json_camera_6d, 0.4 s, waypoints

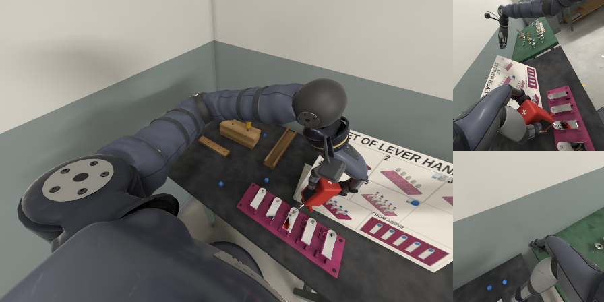R 828 173 284, -25 -5 97, 97 -4 24, 96, tips 15 -12 123, 21 106 124, 4 106 125, -13 107 122, -28 104 102. L 234 83 360, -1 63 78, -97 -21 15, 36, tips 21 -20 124, 23 -72 125, 6 -69 125, -10 -43 56, -22 -42 51. Base. Head 35 52. Camera 1458, 0 -61 -79
{"right": {"position": [0.828, 0.173, 0.284], "rotation": [-0.027, -0.998, -0.058, 0.969, -0.040, 0.244], "gripper": 0.096, "thumb": [0.015, -0.012, 0.123], "index": [0.021, 0.106, 0.124], "middle": [0.004, 0.106, 0.125], "ring": [-0.013, 0.107, 0.122], "little": [-0.028, 0.104, 0.102]}, "left": {"position": [0.234, 0.083, 0.360], "rotation": [-0.259, 0.751, -0.608, -0.966, -0.210, 0.152], "gripper": 0.036, "thumb": [0.021, -0.020, 0.124], "index": [0.023, -0.072, 0.125], "middle": [0.006, -0.069, 0.125], "ring": [-0.010, -0.043, 0.056], "little": [-0.022, -0.042, 0.051]}, "base": [0.000, 0.000, 0.000], "head": [0.611, 0.910]}

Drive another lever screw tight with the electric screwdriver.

{"right": {"position": [0.827, 0.173, 0.283], "rotation": [-0.027, -0.998, -0.058, 0.969, -0.041, 0.244], "gripper": 0.096, "thumb": [0.015, -0.012, 0.123], "index": [0.021, 0.106, 0.124], "middle": [0.004, 0.106, 0.125], "ring": [-0.013, 0.107, 0.122], "little": [-0.028, 0.104, 0.102]}, "left": {"position": [0.232, 0.081, 0.356], "rotation": [0.102, 0.773, -0.626, -0.995, 0.075, -0.069], "gripper": 0.021, "thumb": [0.007, -0.052, 0.113], "index": [0.023, -0.056, 0.121], "middle": [0.006, -0.057, 0.120], "ring": [-0.010, -0.043, 0.055], "little": [-0.021, -0.042, 0.051]}, "base": [0.000, 0.000, 0.000], "head": [0.611, 0.910]}
